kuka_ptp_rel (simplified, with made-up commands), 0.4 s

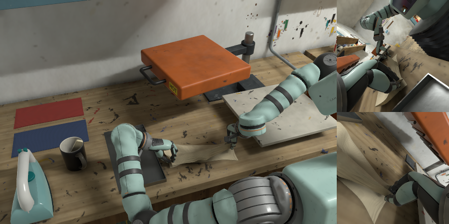R joints 122 20 -101 104 -138 91 -84, 455 81 30, 0 0 -100, 99 -14 0, 0, tips 13 29 105, 19 39 104, 4 40 105. L joints 31 51 7 91 152 -127 -23, 456 314 29, -2 -31 -95, 4 95 -31, 1, tips 13 -32 104, 18 -44 105, 3 -46 106. Torso joints 185. Camera -271 556 832, 75 -24 -61, -32 -95 -1

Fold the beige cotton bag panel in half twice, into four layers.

R: PTP_REL {A1 -0.37, A2 -0.32, A3 -0.28, A4 -0.12, A5 -0.37, A6 -0.15, A7 0.39}
R: SET_thumb({thumb_x -0.6, thumb_y -14.4, thumb_z 3.1})
R: SET_index({index_x 1.2, index_y 15.9, index_z 3.9})
R: SET_middle({middle_x -1.2, middle_y 12.5, middle_z 2.1})
L: GRIP(0.0)
